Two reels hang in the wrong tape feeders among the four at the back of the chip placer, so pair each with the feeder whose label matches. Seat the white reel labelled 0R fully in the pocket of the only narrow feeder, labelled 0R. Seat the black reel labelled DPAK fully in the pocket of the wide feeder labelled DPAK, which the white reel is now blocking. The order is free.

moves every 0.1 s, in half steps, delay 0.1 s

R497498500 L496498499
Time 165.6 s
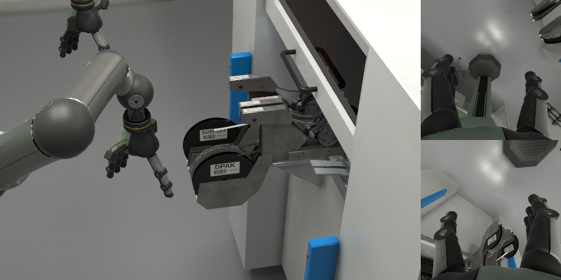C537 R457755555500600499418500557126t500425645i523574647m500574647r477574647e435666484 L416732654500600500583500444126t500576645i523426647m500426647r477426647e342663628

R504502501503504500500t500503500i500496500m500496500r500496500
R515506504507510500500t500507500i500493500m500493500r500493500
R516506502509510502500t500510500i500490500m500490500r500490500
Rt500511500i500490500m500490500r500490500
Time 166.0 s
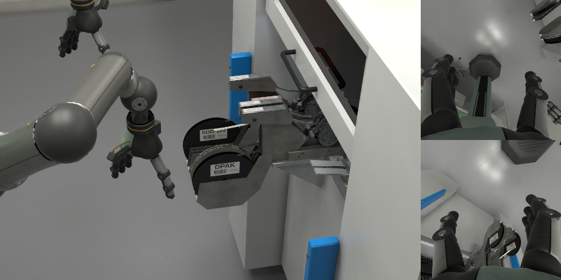C537 R460756555499600504421497561118t500431646i523567647m500567647r477567647e436669482 L416732654500600500583500444126t500576645i523426647m500426647r477426647e342663628

Rt500509499i500490499m500490499r500490499
R494498501t500507499i500489499m500489499r500489499
Rt500506500i500489500m500489500r500489500
Rt500506500i500489500m500489500r500489500
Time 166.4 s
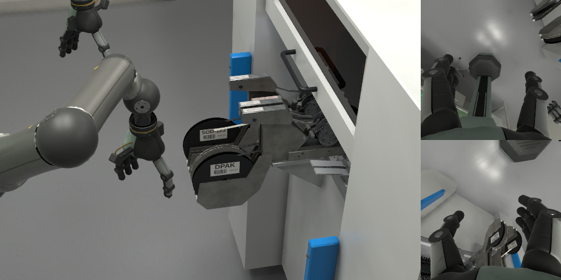C537 R460756555499600504421497561096t500440645i523554646m500554646r477554646e436669482 L416731654500600500583500444126t500576645i523426647m500426647r477426647e342663628

Rt500507500i500489500m500489500r500489500
R496496499t500508500i500488500m500488500r500488500
R494496498t500509500i500488500m500488500r500488500
Rt500510500i500488500m500488500r500488500
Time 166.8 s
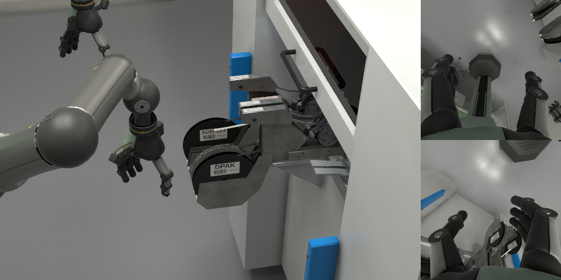C537 R460756555499600504421497561075t500447645i523540647m500540647r477540647e436669482 L416732654500600500583500444126t500576645i523426647m500426647r477426647e342663628

Rt500510500i500488500m500488500r500488500
Rt500510500i500488500m500488500r500488500
Rt500510500i500488500m500488500r500488500
Rt500510500i500488500m500488500r500488500
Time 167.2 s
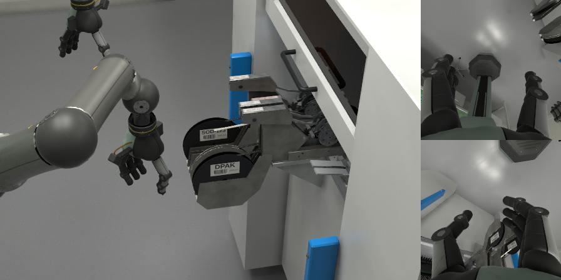C537 R460756555499600504421497561051t500458645i523527647m500527647r477527647e436669482 L416732654500600500583500444126t500576645i523426647m500426647r477426647e342663628

R497494500t500511500i500490500m500490500r500490500 L496496499
R497484500t500512500i500495500m500495500r500495500e502486501 L496486499e504490498
R497470498t500512500i500496500m500496500r500496500e502472501 L497472498e504474501
R497460498t500513499e503460502 L497460498e506464499
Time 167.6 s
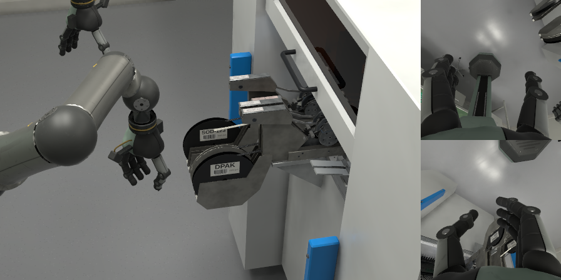C537 R460753555499600504421497561030t500470646i523518647m500518647r477518647e436666482 L416728654500600500583500444126t500576645i523426647m500426647r477426647e342660627

R496450499i500499500m500499500r500499500e500454503 L496450499e506460495
R497444500t500507498i500496499m500496499r500496499e498452503 L497444500e506458489
R497450500t500501500i500499500m500499500r500499500e500454503 L497450500e506458492
R498454499t500503500e500456503 L496454499e505460496
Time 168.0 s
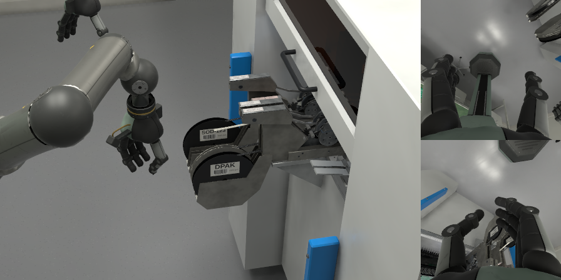C537 R460742555499600504421497561019t500479644i523515646m500515646r477515646e435656482 L416717654500600500583500444126t500576645i523426647m500426647r477426647e342650626

R498456499t500504499i500499499m500499499r500499499e502458501 L496458499e504462498
R497458500t500512496i500494498m500494498r500494498e503460502 L496460499e504462501
R496460499t500517493i500491497m500491497r500491497e503462502 L496460499e504464501
R496458499t500498501i500502501m500502501r500502501e503460502 L496458499e504462498
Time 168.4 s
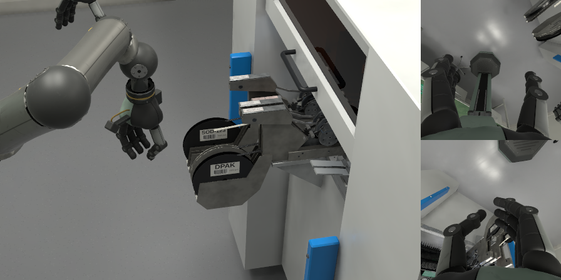C537 R460733555499600504421497561006t500487642i523511645m500511645r477511645e435647482 L416709654500600500583500444126t500576645i523426647m500426647r477426647e342641626

R496454499t500497502i500504501m500504501r500504501e500458503 L496456499e505462496
R496458499t500492504i500507502m500507502r500507502e502460501 L496458499e504462498
R497460498e503460502 L496460499e506464499
R497458500e503460502 L496460499e504464501
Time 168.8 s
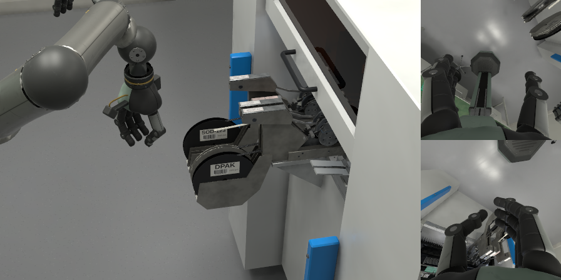C537 R460724555499600504421497561014t500484644i523515646m500515646r477515646e435638482 L416700654500600500583500444126t500576645i523426647m500426647r477426647e342632626

R497456500e503458502 L496458499e504462498
R496462499e503462502 L496462499e503464502
R497472498e509466502 L496472499e502468507
hold
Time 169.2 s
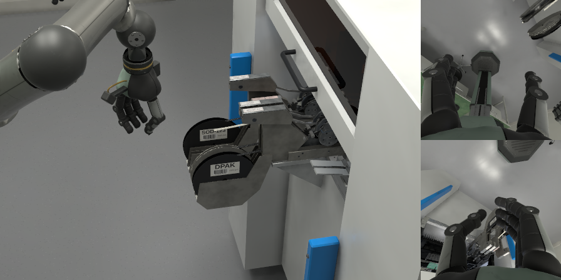C537 R460716555499600504421497561016t500483644i523516646m500516646r477516646e436630482 L416692654500600500583500444126t500576645i523426647m500426647r477426647e342624627

R497496500 L497496498
hold
hold
hold
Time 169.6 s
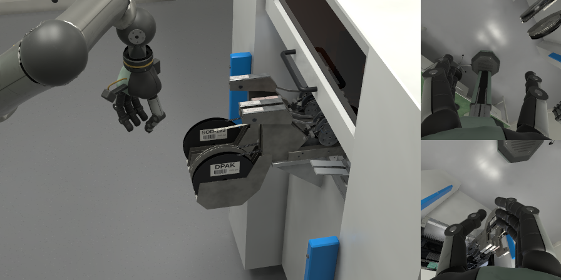C537 R460716555499600504421497561016t500483644i523516646m500516646r477516646e436630482 L417692654500600500583500444126t500576645i523426647m500426647r477426647e342623627

hold
R497498500501500498500
R503500500503504500500
R510504503506508499500
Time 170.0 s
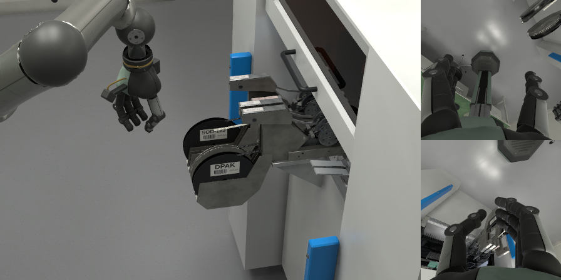C537 R460716555499600505421496562016t500483644i523516646m500516646r477516646e436630481 L416692654500600500583500444126t500576645i523426647m500426647r477426647e342623627

R519508504508512499500
R526514505512516501500e521536486
R532522507516520502500e524550481
R540530510516522502500e529558482
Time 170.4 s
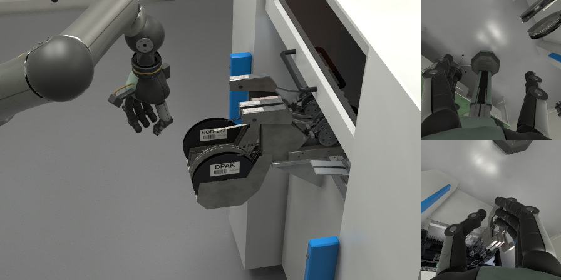C537 R466720557499599513429490570016t500483644i523516646m500516646r477516646e440638478 L416692654500600500583500444126t500576645i523426647m500426647r477426647e342623628

R544536515516526502500e534568485
R545546519516528505500e537576488
R546556522516530505500e538584493
R544566528515532506500e540590500
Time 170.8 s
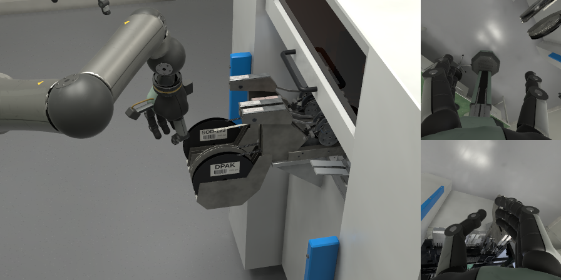C537 R477731561500597525446478581016t500483645i523516646m500516646r477516646e447654475 L416692654500600500583500444126t500576645i523426647m500426647r477426647e342623628

R539574537512530507500e543594513
R533582545510528507500e545596527
R526588555505528506500e547596538
R519590564502524504500e545590554
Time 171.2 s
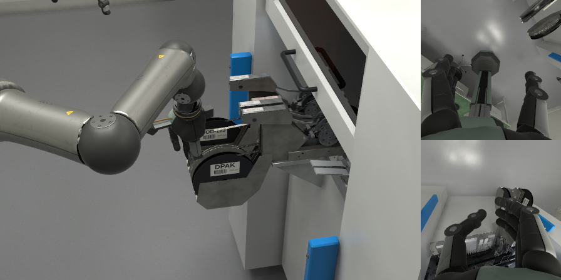C537 R485749571500595532466470589016t500483645i523516646m500516646r477516646e456674480 L417691654500600500583500444126t500576645i523426647m500426647r477426647e342623628

R511590571500522503500e542584564
R505588576497520500500e540574576
R500578580495516496500e535562587
R496570588493512492500e532554597
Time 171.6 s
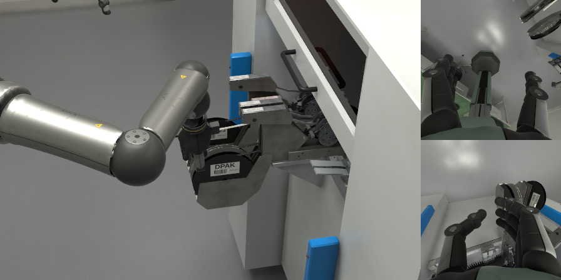C537 R487768588504595530479471593016t500483645i523516646m500516646r477516646e465690496 L416692654500600500583500444126t500576645i523426647m500426647r477426647e342623628

R492564584490508490500e527542601
R494550581491506486500e521526599
R495538576490506483500e515518596
R497526570490504480500e510510593
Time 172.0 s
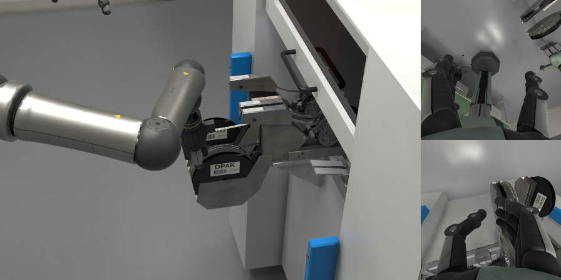C537 R487780606514596523482480596016t500483645i523516646m500516646r477516646e469696517 L417691654500600500583500444126t500576645i523426647m500426647r477426647e342623628

R502516564491502478500e505504589
R505506556494502478500e501500578
R505500549496502479500e499492567
R506496542497500480500e497490560
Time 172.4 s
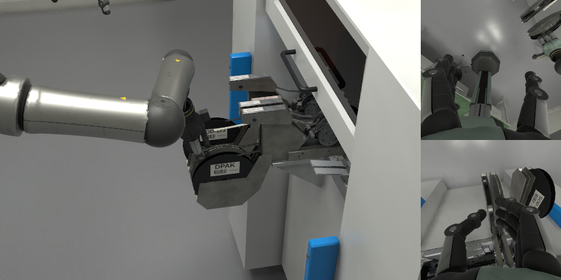C537 R488782618529594518480488597016t500483645i523516646m500516646r477516646e470696534 L416691654500600500583500444126t500576645i523426647m500426647r477426647e342623628

R506492535496500482500e496492552
R505492526498500486500e495496539
R502492517499500492500e497494528
R500494507499500494500 L496500499
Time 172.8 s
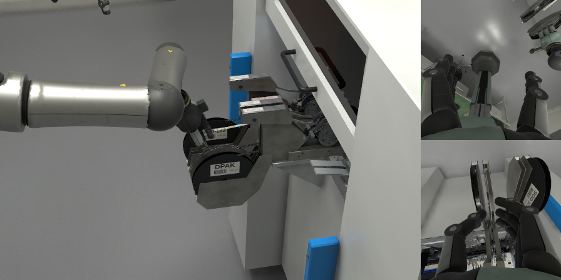C537 R490781625539591516479492597016t500483645i523516646m500516646r477516646e469694542 L416692654500600500583500444126t500576645i523426647m500426647r477426647e342623628

hold
hold
R509492502498498513500
R519488504495498526500
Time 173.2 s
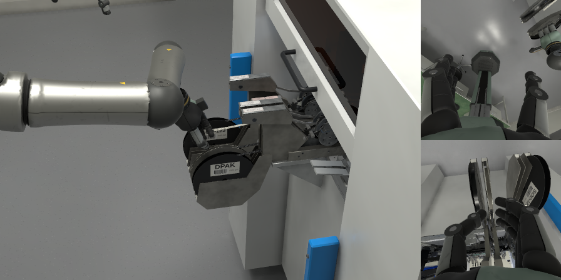C537 R491781625537592515479492597016t500483645i523516646m500516646r477516646e469694543 L416692654500600500583500444126t500576645i523426647m500426647r477426647e342623628

R522486507496500525500
R519488504498500516500
R512490504500500507500
hold
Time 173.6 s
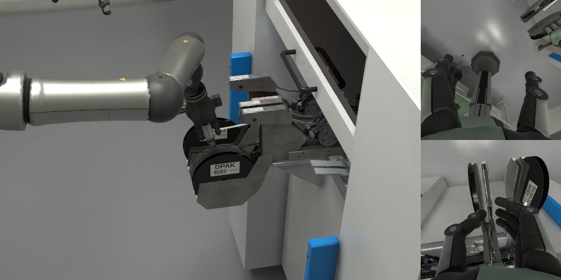C537 R496779626524596513480492598016t500483645i523516646m500516646r477516646e469692546 L417692654500600500583500444126t500576645i523426647m500426647r477426647e342623628

hold
R497496498
hold
hold
R497506500t500501500
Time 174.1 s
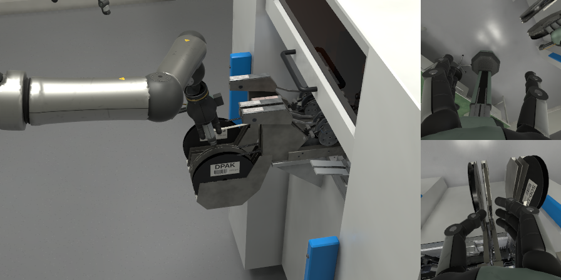C537 R496779626524596513480492598016t500483645i523516646m500516646r477516646e469692545 L416692654500600500583500444126t500576645i523426647m500426647r477426647e342623628

R499514502t500505498i500498499m500498499r500498499
R500524503t500501500i500499500m500499500r500499500
R502528504497498500500t500505498i500497499m500497499r500497499
R502530504t500508497i500495499m500495499r500495499
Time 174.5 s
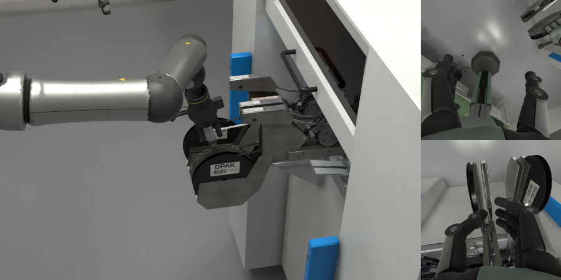C537 R497783627524596513480492598013t500485644i523515646m500515646r477515646e468694548 L416692654500600500583500444126t500576645i523426647m500426647r477426647e342623628

R503528502t500510496i500495498m500495498r500495498
R503522500t500497502i500501501m500501501r500501501
R501514498t500493503
Rt500491504i500504502m500502502r500504502
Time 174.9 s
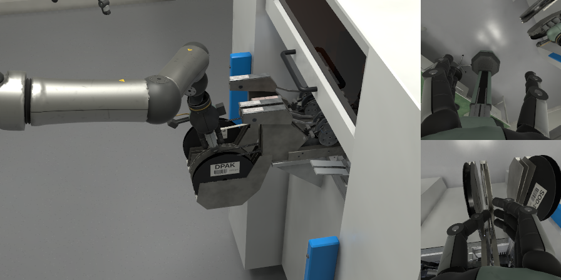C537 R497788628523596512479493598007t500489643i523513645m500514646r477513645e467697549 L416691654500600500583500444126t500576645i523426647m500426647r477426647e342623628

Rt500493503i500502501
Rt500493503i500501500r500501500
hold
Rt500499501i500498500m500497499r500498500
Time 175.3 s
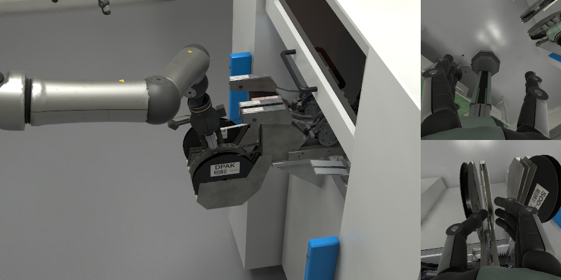C537 R497789628523596512479493598013t500485645i523515647m500515647r477515647e467697550 L416692654500600500583500444126t500576645i523426647m500426647r477426647e342623628

Rt500504500i500495500m500493499r500495500
Rt500505500
Rt500505500i500495500m500495500r500495500
Rt500499500i500494500m500500499r500499500
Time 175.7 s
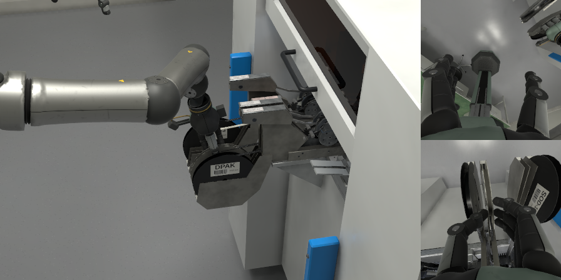C537 R498789628523596512479493598007t500487645i523512647m500511647r477512647e467697549 L416692654500600500583500444126t500576645i523426647m500426647r477426647e342623628

Rt500508496i500496498m500495498r500495498
Rt500517492i500492496m500490496r500491496
Rt500524487i500489494m500487494r500488494
Rt500522488m500488495
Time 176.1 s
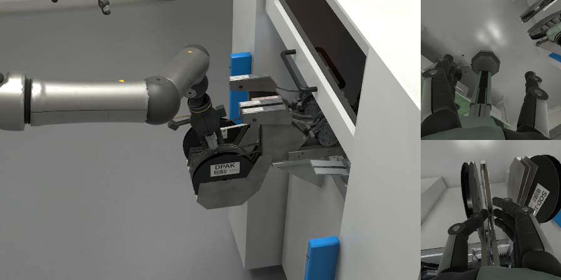C537 R498789628523597512479493598004t500489645i523510647m500511646r477511646e467697549 L416692654500600500583500444126t500576645i523426647m500426647r477426647e342623628

R492488497t500522488i500488495m500487495r500488495
R488474496
R475458496
R459448494
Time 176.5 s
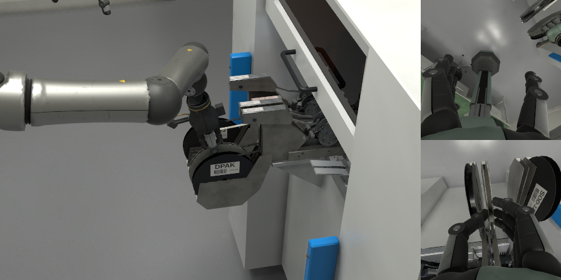C537 R495785627523596512479493598004t500489644i523510646m500510647r477511646e468695547 L417692654500600500583500444126t500576645i523426647m500426647r477426647e342623628

R439442491e506474485
R426438489e506460492
R418438486e504444501
R420440487e505436504
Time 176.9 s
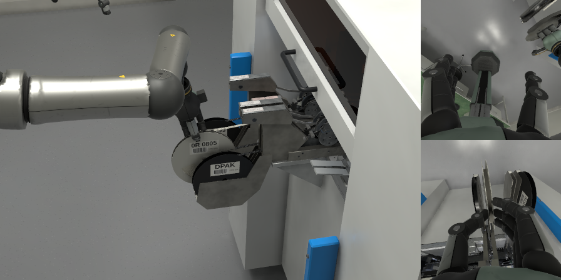C537 R481772625524596513479492597004t500489644i523510646m500510647r477511646e470686544 L416691654500600500583500444126t500576645i523426647m500426647r477426647e342623628

R430450490e498440509
R442458497e495446516
R456472512499500502500e491454528
R470484530e486466545
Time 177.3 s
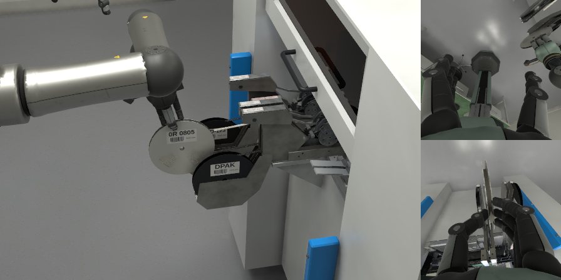C537 R469764624524596513479492598004t500489644i523510646m500510647r477511646e469675547 L416692654500600500583500444126t500576645i523426647m500426647r477426647e342623628

R476490555e479468564
R481496571e471468578
R484498574e468480579
R488498566
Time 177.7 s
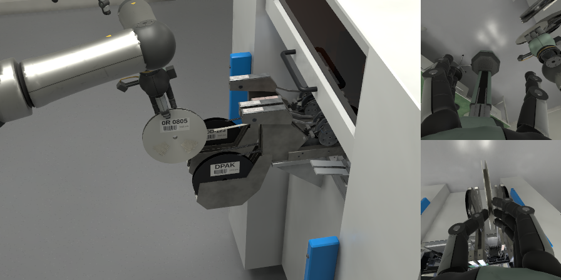C537 R466763638524596512479493598004t500489644i523510646m500510647r477511646e463668562 L416692654500600500583500444126t500576645i523426647m500426647r477426647e342623628

R500506550
R512512534
R520514517
R518510506
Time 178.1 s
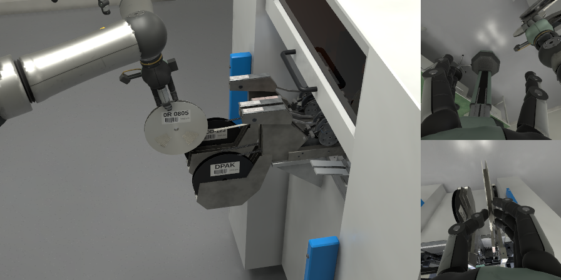C537 R468766646524596512479493598004t500489644i523510646m500510647r477511646e460670569 L417692654500600500583500444126t500576645i523426647m500426647r477426647e342623628

R509506502
hold
hold
hold
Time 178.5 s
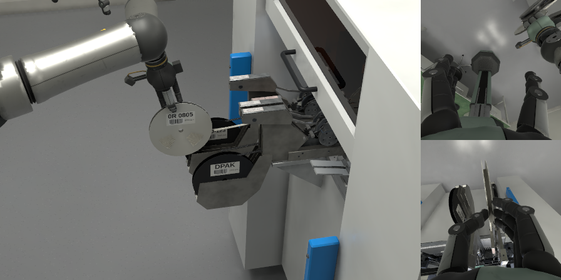C537 R470767647524596512479493598004t500489644i523510646m500510647r477511646e460671569 L416692654500600500583500444126t500576645i523426647m500426647r477426647e342623628

hold
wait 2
R497498500
R499498502
R502502501
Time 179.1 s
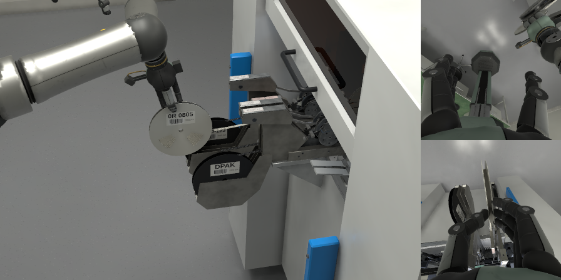C537 R470767647524596512479493598004t500489644i523510646m500510647r477511646e460671569 L417692654500600500583500444126t500576645i523426647m500426647r477426647e342623628

R504504501
R507504500
hold
R496498499
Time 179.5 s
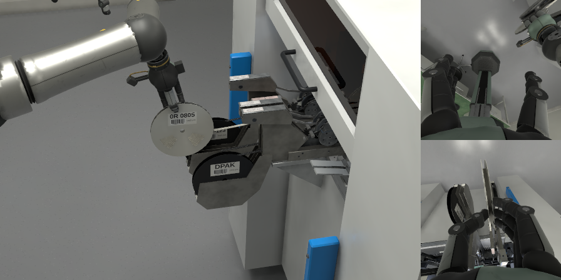C537 R471768647523596512479493598004t500489644i523510646m500511647r477511647e460672569 L416691654500600500583500444126t500576645i523426647m500426647r477426647e342623628

R494498498
hold
Rt500521489m500487494
hold
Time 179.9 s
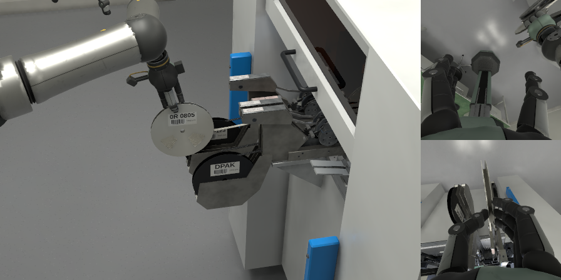C537 R471768647524596512479493598004t500489644i523510646m500510647r477511646e460672569 L417692654500600500583500444126t500576645i523426647m500426647r477426647e342623628

hold
hold
R493494500
R488492499
R493494500
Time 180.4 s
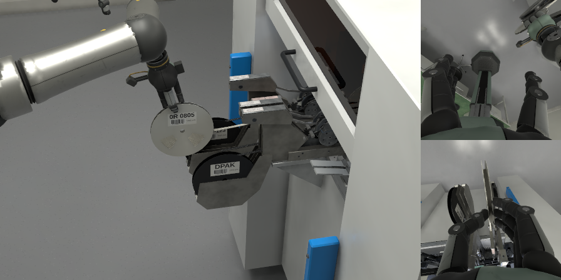C537 R470767647524596512479493598004t500489644i523510646m500510646r477511646e460672569 L416692654500600500583500444126t500576645i523426647m500426647r477426647e342623628

R500498500
R506502499
R506504499
R503502500
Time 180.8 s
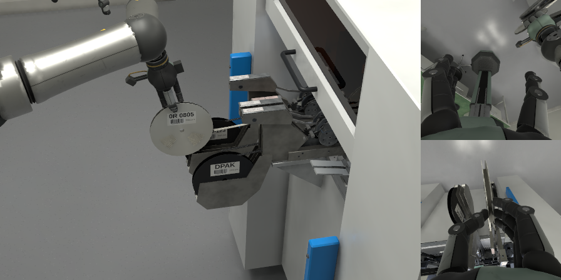C537 R471768647524596512479493598004t500489644i523510646m500510646r477511646e460672569 L416692654500600500583500444126t500576645i523426647m500426647r477426647e342623628

R500500500
hold
hold
hold
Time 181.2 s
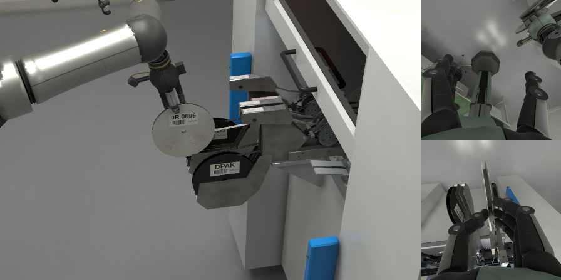C537 R472768647524596512479493598004t500489644i523510646m500510646r477511646e460672570 L416692654500600500583500444126t500576645i523426647m500426647r477426647e342623628

R506504499
R517512500
R532522504
R544528505
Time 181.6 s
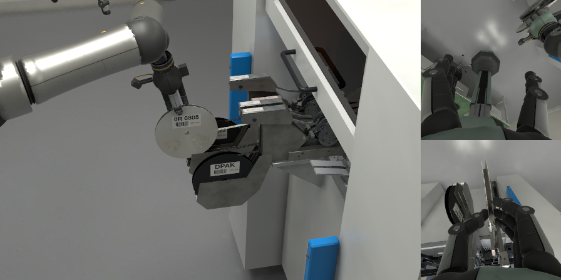C537 R476772648523596512479493598004t500489644i523510646m500510646r477511646e460674570 L416692654500600500583500444126t500576645i523426647m500426647r477426647e342623628

R552534504
R555538504
R549536505
R542532504501500498500
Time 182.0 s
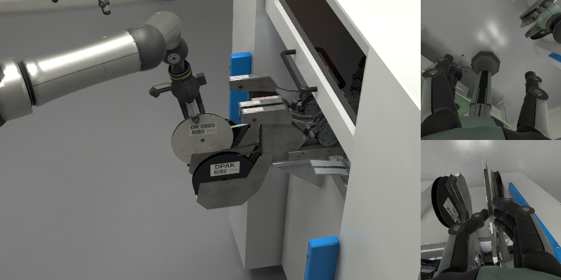C537 R488780649523597512479493598004t500489644i523510646m500510646r477511646e459680573 L417692654500600500583500444126t500576645i523426647m500426647r477426647e342623628

R530532503
R522534501
R513528500
R507518498
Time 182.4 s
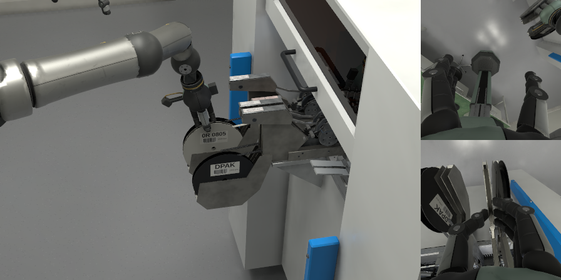C537 R493788650523597512479493598004t500489644i523510646m500510646r477511646e457686576 L416692654500600500583500444126t500576645i523426647m500426647r477426647e342623628

R502508497
hold
R497498498
hold
Rt500516492i500491496m500490496r500491496
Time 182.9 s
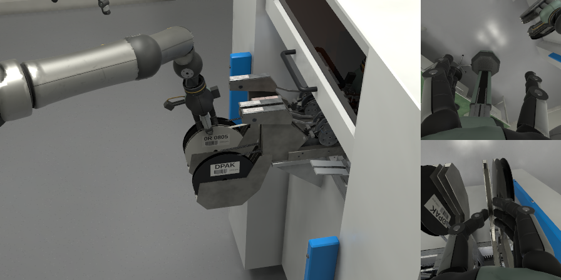C537 R494789650523596512479492598004t500488645i523511646m500510646r477511647e457687576 L416692654500600500583500444126t500576645i523426647m500426647r477426647e342623628

Rt500505498i500497499m500497499r500497499
R498496496t500499500i500501500m500501500r500501500
hold
Rt500499500i500501500m500501500r500501500
R497498498
R497496498t500497500i500502500m500503500r500502500
R492486497i500503499m500504499r500503499
